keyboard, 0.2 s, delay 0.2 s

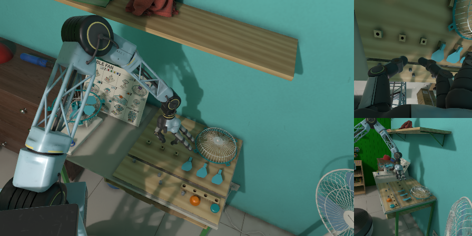R 97 1008 821, 10 99 -5, 96 -11 -26, 26, tips 0 -26 176, 30 125 157, 0 24 178, -30 125 157. Camera 1151, 10 71 70, 99 -14 0

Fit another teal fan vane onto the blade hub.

> d35 f14 s10 e3
